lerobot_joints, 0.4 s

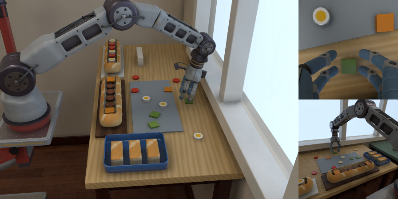R joints -12 58 63 6 72 -70, 925 157 41, -23 5 -97, 19 98 0, 41, tips 18 -28 147, 18 28 147, -18 28 147, -18 -29 146. Torso joints 427. Base. Camera 651 -1032 779, 8 84 -54, 100 -9 0
{"j1.pos": -11.6, "j2.pos": 58.3, "j3.pos": 63.0, "j4.pos": 5.6, "j5.pos": 71.6, "j6.pos": -69.8, "grip.pos": 32, "thumb_x.pos": 18.4, "thumb_y.pos": -28.5, "thumb_z.pos": 146.6, "index_x.pos": 18.4, "index_y.pos": 28.5, "index_z.pos": 146.6, "middle_x.pos": -18.4, "middle_y.pos": 28.2, "middle_z.pos": 146.7, "ring_x.pos": -18.4, "ring_y.pos": -28.6, "ring_z.pos": 146.4, "t1.pos": 427.3, "forward.pos": 0.0, "left.pos": 0.0, "turn_left.pos": 0.0}

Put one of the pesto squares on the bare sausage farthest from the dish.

{"j1.pos": -11.6, "j2.pos": 58.7, "j3.pos": 62.8, "j4.pos": 5.6, "j5.pos": 71.2, "j6.pos": -69.8, "grip.pos": 35, "thumb_x.pos": 18.4, "thumb_y.pos": -30.5, "thumb_z.pos": 146.6, "index_x.pos": 18.4, "index_y.pos": 30.5, "index_z.pos": 146.6, "middle_x.pos": -18.4, "middle_y.pos": 31.2, "middle_z.pos": 146.7, "ring_x.pos": -18.4, "ring_y.pos": -30.6, "ring_z.pos": 146.4, "t1.pos": 427.4, "forward.pos": 0.0, "left.pos": 0.0, "turn_left.pos": 0.0}
